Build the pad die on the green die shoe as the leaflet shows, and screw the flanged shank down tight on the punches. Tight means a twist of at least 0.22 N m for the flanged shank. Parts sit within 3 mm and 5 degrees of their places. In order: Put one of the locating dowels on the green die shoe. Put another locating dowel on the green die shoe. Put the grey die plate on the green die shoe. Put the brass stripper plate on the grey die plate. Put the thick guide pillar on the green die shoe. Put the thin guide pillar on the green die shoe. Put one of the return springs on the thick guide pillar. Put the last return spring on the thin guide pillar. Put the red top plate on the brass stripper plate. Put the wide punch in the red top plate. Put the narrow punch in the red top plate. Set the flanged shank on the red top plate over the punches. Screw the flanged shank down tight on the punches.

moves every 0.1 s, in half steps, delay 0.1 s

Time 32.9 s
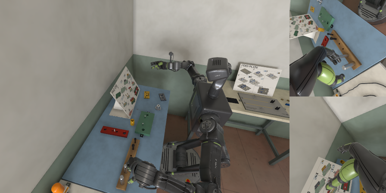C541 R527642525405530496502518598096t515488623i524605624m506606625r490540566l478539560e620652551 L496678313455587480484471406036t515479624i523428625m506428625r490460566l478461560e575659290

hold
hold
Rt500511501i500485501m500488500
R502496500
Rt500513501i500487500m500488500
Rt500505500i500497500
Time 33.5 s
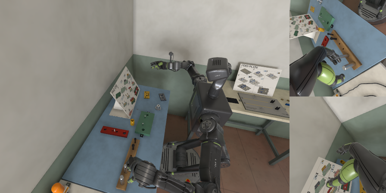C541 R527642525405530496502518598081t515498624i524591626m506596625r490540566l478539560e620652551 L496678314455587480484471406036t515479624i523428625m506428625r490460566l478461560e575659291

Rt500505500i500499500m500495500
Rt500504500i500498500m500498500l501500499
Rt500511501i500494500m500496500r500500498l501500498
Rt500504500i500498500m500498500r500500499l500500499
R502498502t500499500i500502500m501499500l500500501
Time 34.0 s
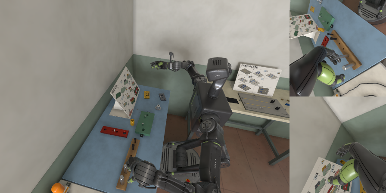C541 R527642525405530496502518598065t515508625i524586625m506590625r490540565l479539559e620652551 L496678314456587480484471406036t515479624i523428625m506428625r490460566l478461560e575659291

R504498502r500500501l500500501
hold
hold
R502498500
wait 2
R500500498500498500500
R498504494498494498500
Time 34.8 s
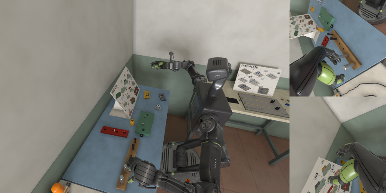C541 R527642525405530496502518598070t515505625i524589625m507589625r490540566l479539560e621652551 L496678314456587480484471406036t515479624i523428625m506428625r490460566l478461560e575659291

R498510490498492496500
R497514484498488494500
R495518478496484492500
R495520474494480492500
R496524468492478490500
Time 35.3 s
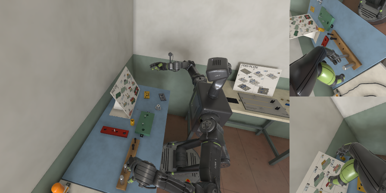C541 R526646520408535485492521597070t515505625i524589625m507589625r490540566l479539560e622651551 L496678314456587480484471406036t515479624i523428625m506428625r490460566l478461560e575659291

R498528462492474490500
R500528454490472490500
R504530450486470489500
R507528446482466489500
R511526442480466491500
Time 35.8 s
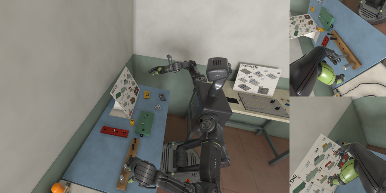C541 R526654506419541458470532590070t515505625i524589625m507589625r490540566l479539560e627650551 L496678314456587480484471406036t515479624i523428625m506428625r490460566l478461560e575659291

R515520439478466493500
R517514435474464495500
R521506437468466498500
R523496439464468500500
R525484443460470504500
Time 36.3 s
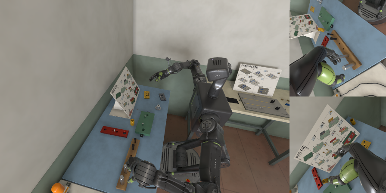C541 R531658488439529426446553565070t515505625i524589625m507589625r490540566l479539560e634647551 L496678314456587480484471406036t515479624i523428625m506428625r490460566l478461560e575659291

R524472451458476508500e530492495
R522458461453482512500e530496493 Le500500502
R517446473449486514500
R512436491447492517500
R506430504443500519500
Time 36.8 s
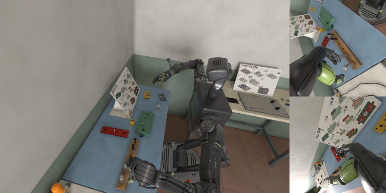C541 R536647476453493412431566531070t515505625i524589625m507589625r490540566l479539560e640645549 L496678314455587480484471406036t515479624i523428625m506428625r490460566l478461560e575659291

R496420510439504521500
R483422515441504517500
R475430527443508513500
R468442541443514511500e470514509
R461456552446520505500e466516508
